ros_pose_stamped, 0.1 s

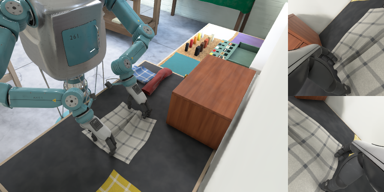R 552 -264 15, 1 0 -100, 100 6 1, 76, tips 15 1 125, 21 92 126, 4 92 125. L 535 -39 15, 0 0 -100, -100 -4 0, 75, tips 15 -2 124, 21 -92 125, 4 -93 125. Base. Camera 925 -550 687, -43 61 -67, 78 62 6
right_pose: {position: {x: 0.5516, y: -0.2642, z: 0.0152}, orientation: {x: 0.685, y: 0.728, z: 0.003, w: 0.002}}
right_gripper: {position: 0.0757}
right_thumb: {thumb_x: 0.0149, thumb_y: 0.0013, thumb_z: 0.1246}
right_index: {index_x: 0.0212, index_y: 0.0923, index_z: 0.1256}
right_middle: {middle_x: 0.0040, middle_y: 0.0917, middle_z: 0.1255}
left_pose: {position: {x: 0.5353, y: -0.0392, z: 0.0146}, orientation: {x: 0.722, y: -0.692, z: 0.001, w: 0.000}}
left_gripper: {position: 0.0754}
left_thumb: {thumb_x: 0.0152, thumb_y: -0.0018, thumb_z: 0.1244}
left_index: {index_x: 0.0212, index_y: -0.0917, index_z: 0.1246}
left_middle: {middle_x: 0.0038, middle_y: -0.0926, middle_z: 0.1252}
base: {forward: 0.0000, left: 0.0000, turn_left: 0.000}

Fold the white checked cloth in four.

right_pose: {position: {x: 0.5502, y: -0.2646, z: 0.0130}, orientation: {x: 0.686, y: 0.728, z: 0.002, w: 0.002}}
right_thumb: {thumb_x: 0.0152, thumb_y: 0.0007, thumb_z: 0.1240}
right_index: {index_x: 0.0213, index_y: 0.0925, index_z: 0.1254}
right_middle: {middle_x: 0.0033, middle_y: 0.0909, middle_z: 0.1261}
left_pose: {position: {x: 0.5352, y: -0.0395, z: 0.0136}, orientation: {x: 0.722, y: -0.692, z: 0.001, w: 0.000}}
left_gripper: {position: 0.0756}
left_thumb: {thumb_x: 0.0147, thumb_y: -0.0017, thumb_z: 0.1244}
left_index: {index_x: 0.0212, index_y: -0.0925, index_z: 0.1256}
left_middle: {middle_x: 0.0037, middle_y: -0.0929, middle_z: 0.1253}
